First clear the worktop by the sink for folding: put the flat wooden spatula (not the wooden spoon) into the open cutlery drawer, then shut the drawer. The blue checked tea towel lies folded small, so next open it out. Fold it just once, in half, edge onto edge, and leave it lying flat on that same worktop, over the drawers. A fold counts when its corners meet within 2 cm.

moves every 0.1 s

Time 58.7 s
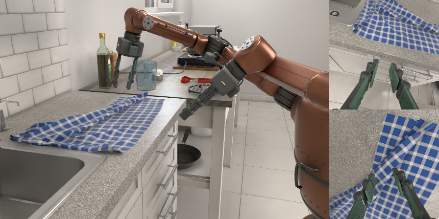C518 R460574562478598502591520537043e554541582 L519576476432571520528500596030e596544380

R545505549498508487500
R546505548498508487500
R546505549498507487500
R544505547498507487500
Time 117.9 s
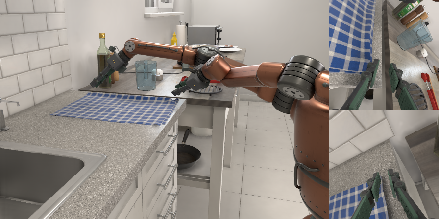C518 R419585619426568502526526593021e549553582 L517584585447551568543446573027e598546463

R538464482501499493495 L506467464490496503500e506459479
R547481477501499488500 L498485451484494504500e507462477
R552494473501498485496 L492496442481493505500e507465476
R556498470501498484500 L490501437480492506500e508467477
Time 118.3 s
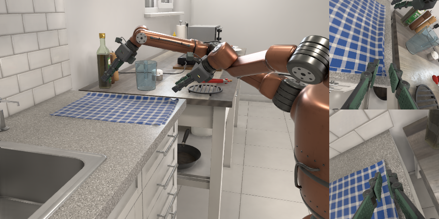C518 R434578611436577502528521594013e561549593 L516579568440558554540463584027e600533455

R560499469502498483496 L491501434479491507500e506473478
R560499468501498483500 L491502434479491507500e502481478
R559500468501498482500 L490503435479491506500e498490475
R559501469501498482500 L489507438481492505500
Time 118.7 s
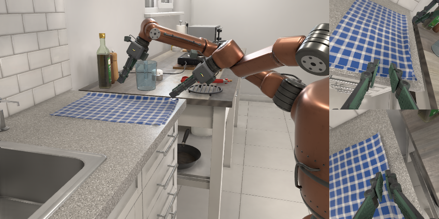C518 R455578600452588503530513595009e570550600 L512579546430564533533487594027e601525446

R559500468501497482491 L490509443484493505500
R560500469501497482500 L490513451489495503500
R559500469501498482500 L491516458
R559502469501498482500 L491521462498499500500e494500474
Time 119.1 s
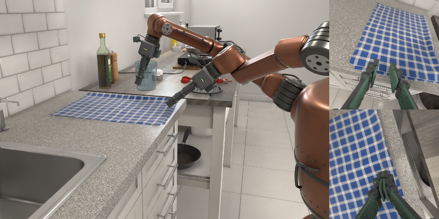C518 R475578590470595504529506595000e575551603 L509584529426564521528500596027e600523439

R558503469501498482500e503504503 L491521465
R556505473500498483500 L494515475
R552509477499499485500 L497508487
R547515482498499487500
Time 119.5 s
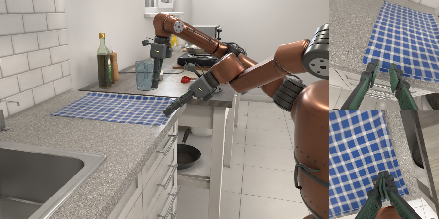C518 R493580581487599504529500596000e578553605 L506589521426564522528500596027e598524431

R544518485497499489500
R543520486497499490500
R541520487497500490500
R529515491
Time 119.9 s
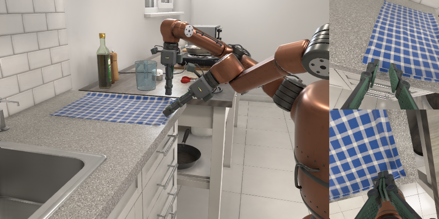C518 R508587576497600501528500596000e585555608 L506589521426564521528500596027e598524431

R516508495 L501499500
hold
hold
hold
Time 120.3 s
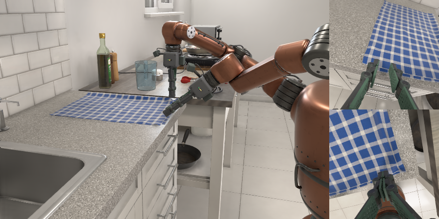C518 R510588575499600500528500596000e586556609 L506589521426564521528500596027e598524431

hold
hold
R500500499 L500500499
R500500498
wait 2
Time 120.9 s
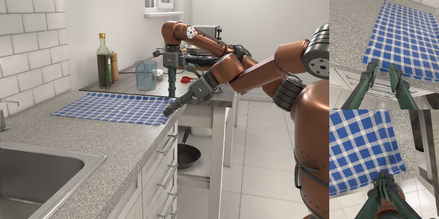C518 R510588575500600500528500596000e586555609 L506589521426564521528500596027e598524431

hold
R501507501 L500505500
R502513503 L500511501
R502517503500499499500 L501514502
R502515503 L501512502
